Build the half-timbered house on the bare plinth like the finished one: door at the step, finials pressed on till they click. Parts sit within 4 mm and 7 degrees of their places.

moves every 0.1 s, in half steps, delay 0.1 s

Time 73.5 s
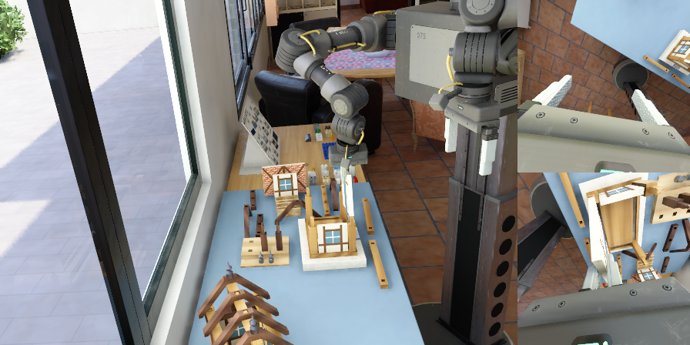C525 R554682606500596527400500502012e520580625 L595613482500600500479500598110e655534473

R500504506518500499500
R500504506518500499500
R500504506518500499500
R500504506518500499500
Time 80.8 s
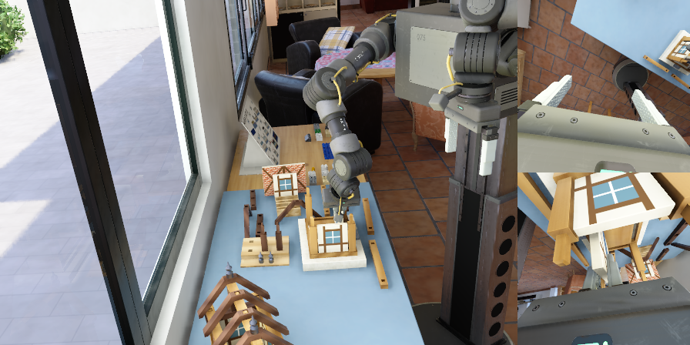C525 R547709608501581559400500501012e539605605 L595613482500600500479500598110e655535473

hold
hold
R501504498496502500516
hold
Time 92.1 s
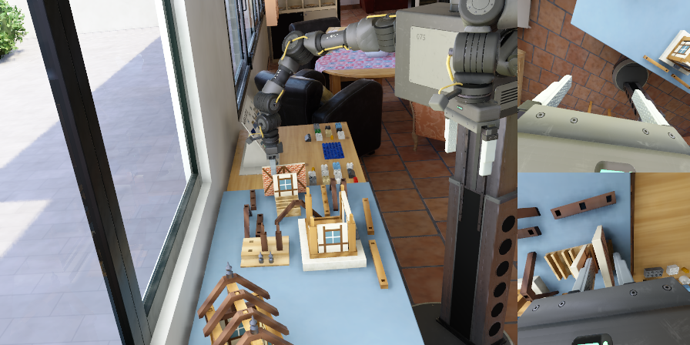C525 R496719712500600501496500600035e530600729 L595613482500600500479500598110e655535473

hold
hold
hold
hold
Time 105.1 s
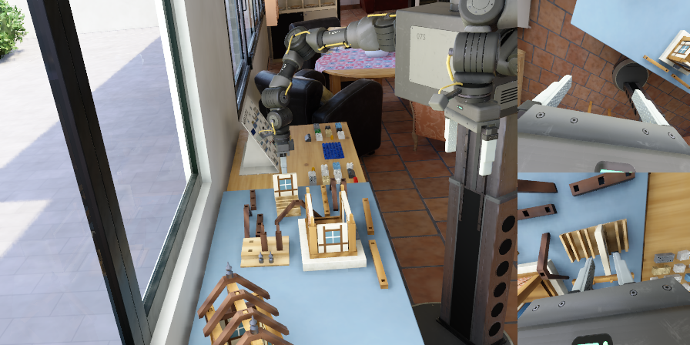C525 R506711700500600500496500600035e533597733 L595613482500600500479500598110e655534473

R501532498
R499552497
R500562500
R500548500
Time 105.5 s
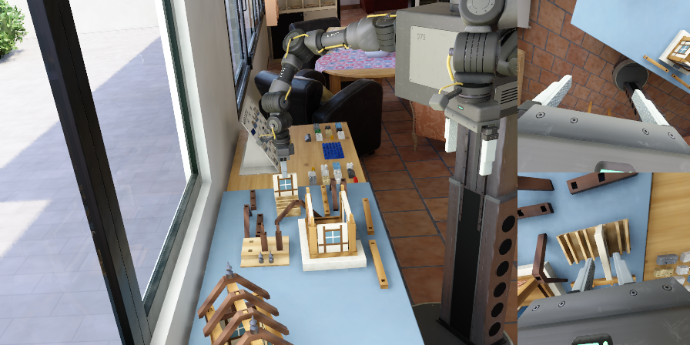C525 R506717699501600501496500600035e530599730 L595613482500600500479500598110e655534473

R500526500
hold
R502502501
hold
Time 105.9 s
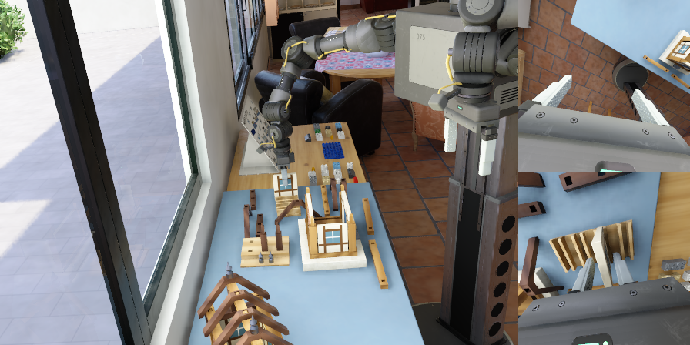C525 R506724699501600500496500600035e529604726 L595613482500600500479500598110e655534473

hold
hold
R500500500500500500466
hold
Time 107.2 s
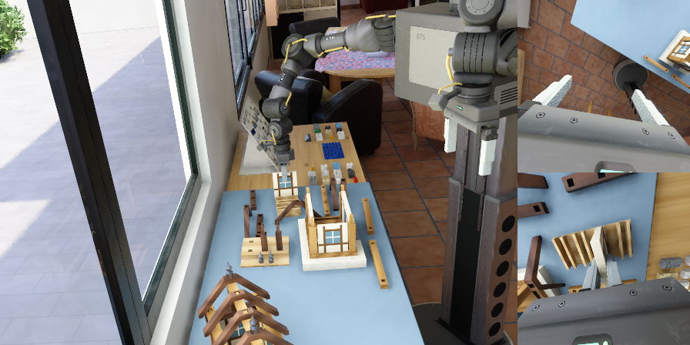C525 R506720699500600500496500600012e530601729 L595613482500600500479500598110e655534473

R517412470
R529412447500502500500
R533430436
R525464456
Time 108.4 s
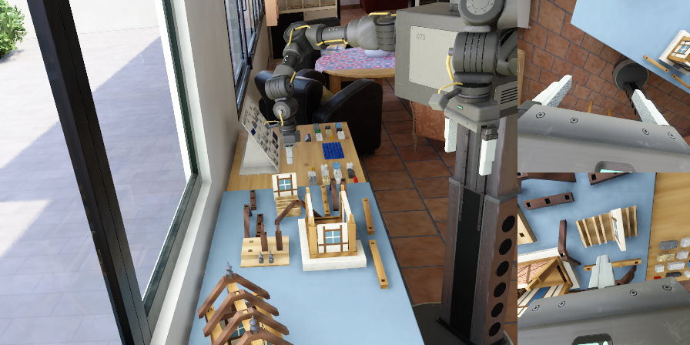C525 R512699688500600500497500600000e532592733 L595613482500600500479500598110e655534473

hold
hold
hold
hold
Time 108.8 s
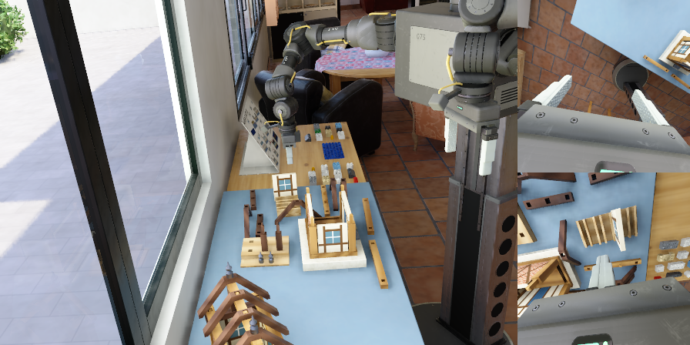C525 R512699688500600500497500600000e532592733 L595613482500600500479500598110e655534473

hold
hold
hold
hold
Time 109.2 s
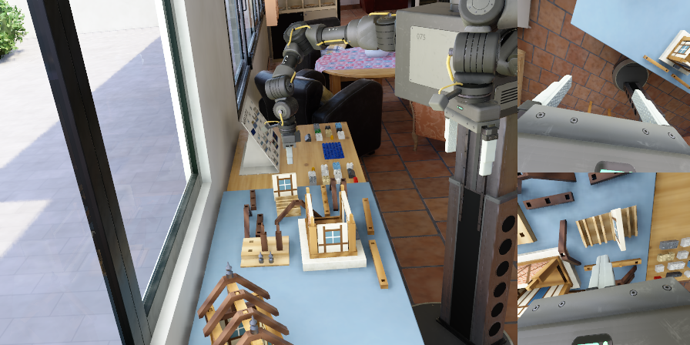C525 R512699688500600500497500600000e532592733 L595613482500600500479500598110e655534473

R499502502500500500534
R492516514
R485532526
R477548540
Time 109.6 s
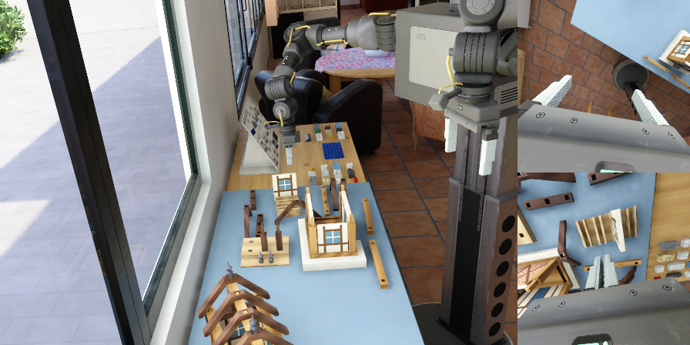C525 R512700689500600500497500600012e532593733 L595613482500600500479500598110e655534473

R473556545
R476550542
R483536530
R489518515
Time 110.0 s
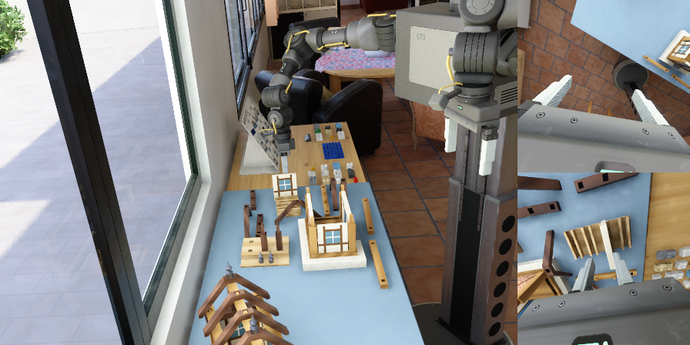C525 R507710698501600500497500600034e532597732 L595613482500600500479500598110e655534473

R496506505
R500500500
hold
R500500500
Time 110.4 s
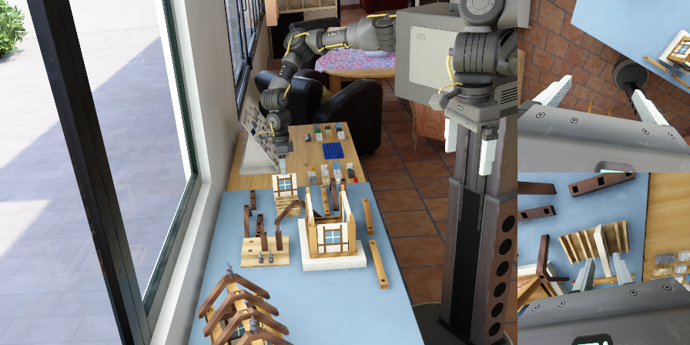C525 R505713700500600500497500600034e532598732 L595613482500600500479500598110e655534473

hold
hold
R501514498498498499500
R501528498
R503544499
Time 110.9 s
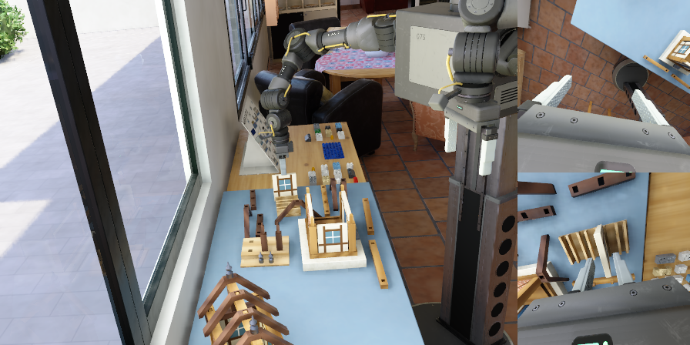C525 R505714699500600500497500600034e532598732 L595613482500600500479500598110e655534473

R500552500
R500542500
R500524500
R500508500
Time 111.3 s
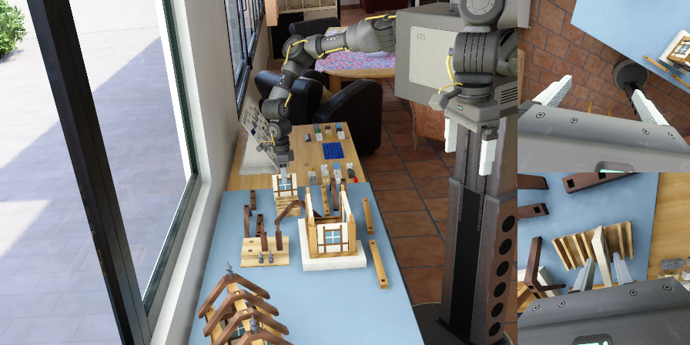C525 R506723699501600500496500600034e530604728 L595613482500600500479500598110e655534473

hold
hold
hold
hold
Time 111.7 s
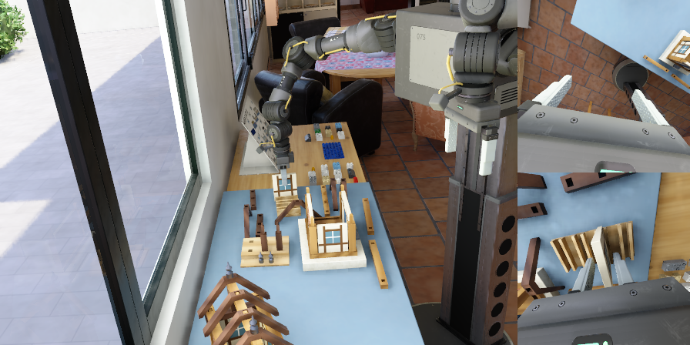C525 R506724699500600500496500600034e530604727 L595613482500600500479500598110e655534473

R500500500499500502466
hold
hold
hold
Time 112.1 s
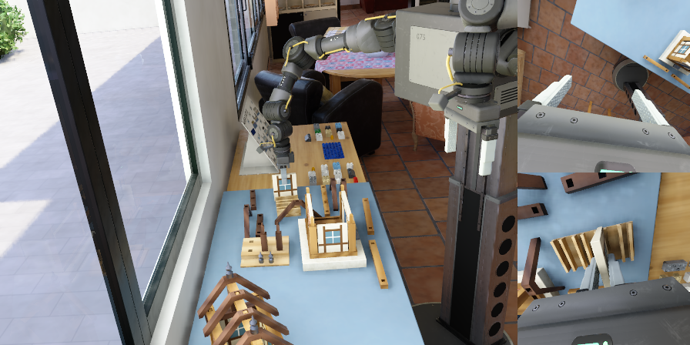C525 R506724699500600499496501600012e531604728 L595613482500600500479500598110e655534473

hold
hold
R500492500
R500478500
R500458500
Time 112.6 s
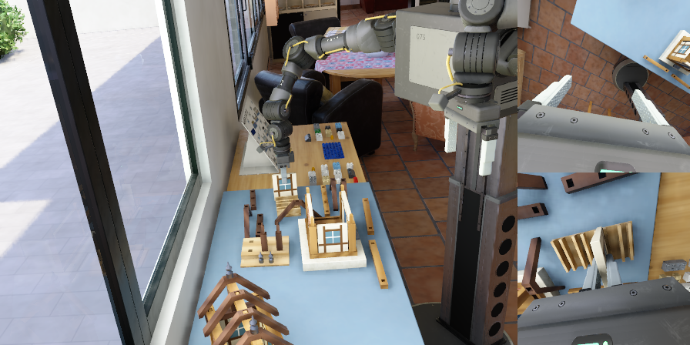C525 R506723699500600499496501600011e531604728 L595613482500600500479500598110e655534473

R501442498
R507426488e507456520
R519412469e506452518
R531410446501502498500e502464510
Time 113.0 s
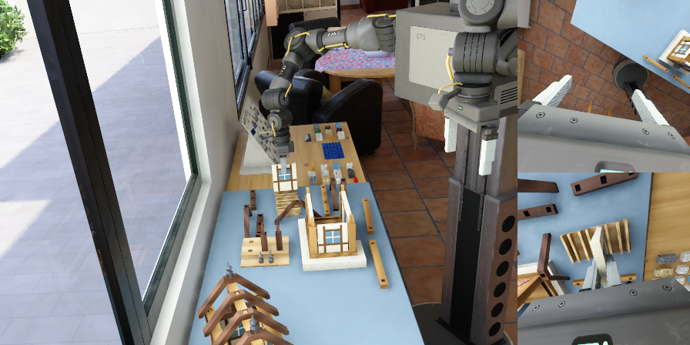C525 R506710698499600499496501600011e533598732 L595613482500600500479500598110e655534473

R541422426e494480498
R549434414e479484478
R550440410500502500500e470488464
R548442410
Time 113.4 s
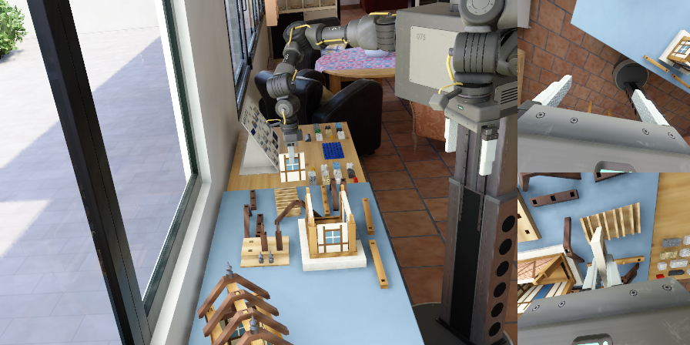C525 R515695683500600500497500600011e532592733 L595613482500600500479500598110e655535473

R550442410501502498500
R549442412501502498500
R550440410e448478418
R550442410501502498500e443458403
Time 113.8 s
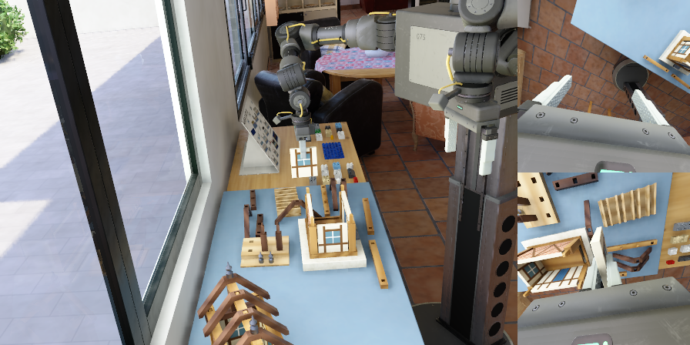C525 R525683665499600500499500600011e523589722 L595613482500600500479500598110e655534473

R550442410501504498500e446446389 Le500498500
R548454416e454446381
R543476427e465464390
R533508442e477498410
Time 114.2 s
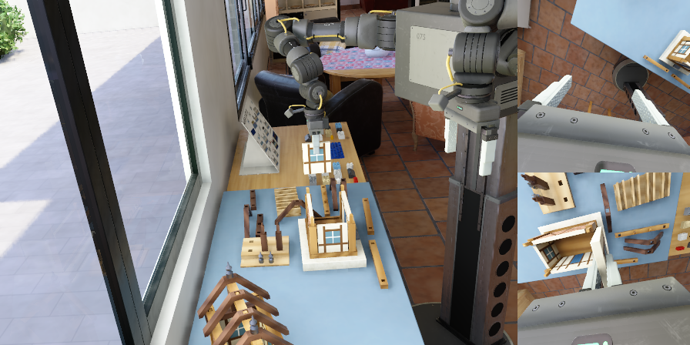C525 R535672647500600500501500600011e513580700 L595613482500600500479500598110e655534473

R521542461e484534439
R510560480498502499500e492548466 Le500498500
R504556495
R500538500
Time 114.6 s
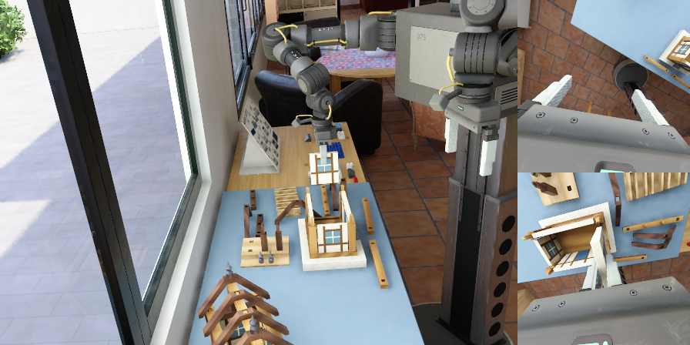C525 R539680640500600500501500600011e509583686 L595613482500600500479500598110e655534473

R500518500
hold
hold
R500500500
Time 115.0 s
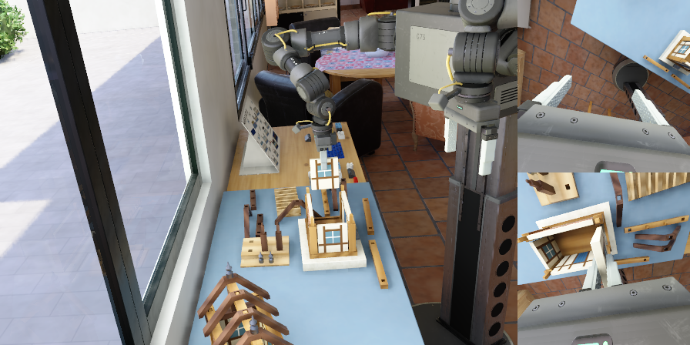C525 R539684640500600499502501600011e510588686 L595613482500600500479500598110e655534473

hold
hold
hold
hold
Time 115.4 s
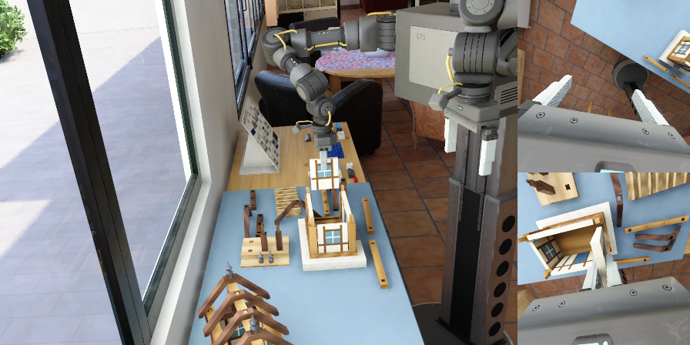C525 R539684640500600500502500600011e510588686 L595613482500600500479500598110e655534473

R502502501
R502508501
R500522500
R500534500
R500550500
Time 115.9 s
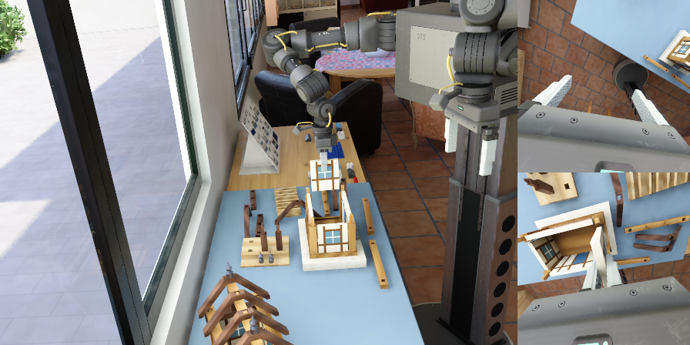C525 R539686640500600500502500600011e510589686 L595613482500600500479500598110e655534473

R500564500
R500570500
R500570500500500500500
R500570500e509546493
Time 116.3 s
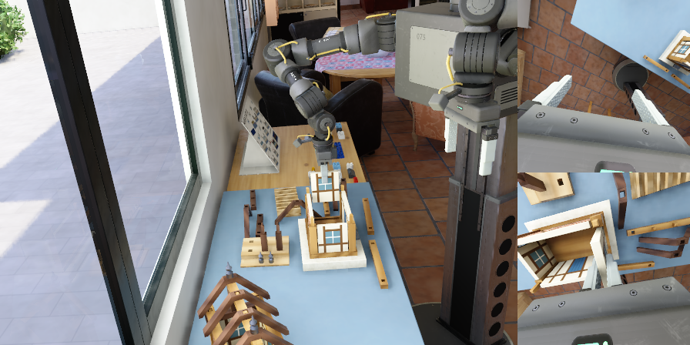C525 R539699640500600500501500600011e511599686 L595613482500600500479500598110e655534473

R500566500
R500552500
R499534502
R500516500
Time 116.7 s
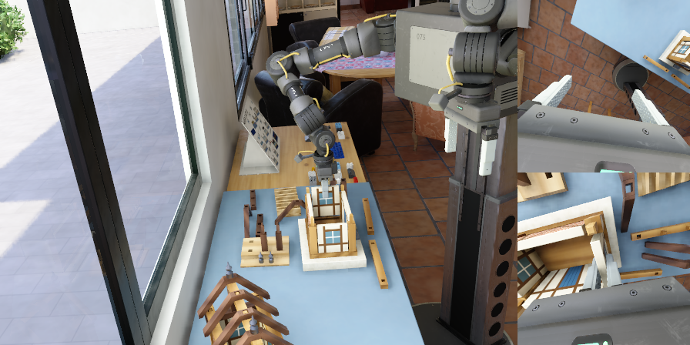C525 R539712640500600500501500600011e513608685 L595613482500600500479500598110e655534473

hold
hold
hold
hold
R500502500
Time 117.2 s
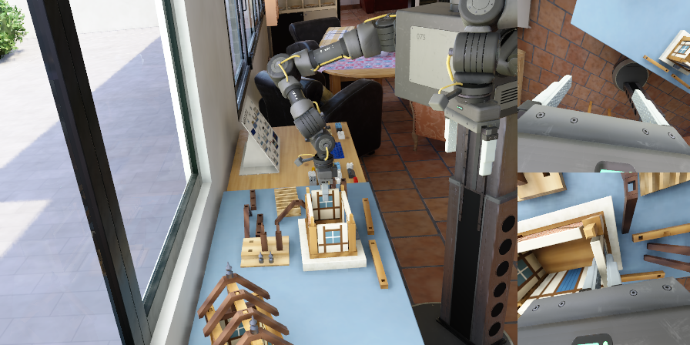C525 R539714640500600500501500600011e513610685 L595613482500600500479500598110e655534473

R500504500
R500506500
R500508500
R502508501
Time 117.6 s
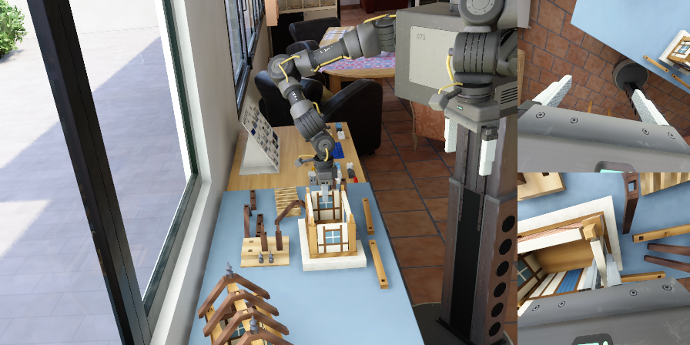C525 R539715640500600500501500600011e514610685 L595613482500600500479500598110e655534473

R502506501
hold
hold
hold
R500504500
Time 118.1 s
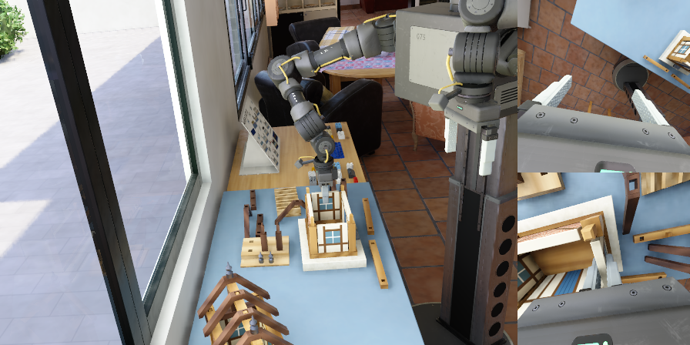C525 R539716640500600500501500600011e514611685 L595613482500600500479500598110e655534473

R500508500
R500512500
R500512500
R500508500
